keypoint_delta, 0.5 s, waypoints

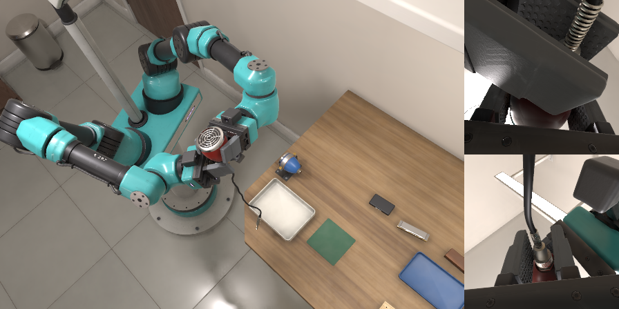R -143 796 411, 94 -34 -8, 11 7 99, 24. L -162 734 412, -53 -34 -78, 85 -21 -49, 60. Camera 1396, -14 87 47, 99 16 0

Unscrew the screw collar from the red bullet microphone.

R515491429497515651444524639 L500499499491502505508500495
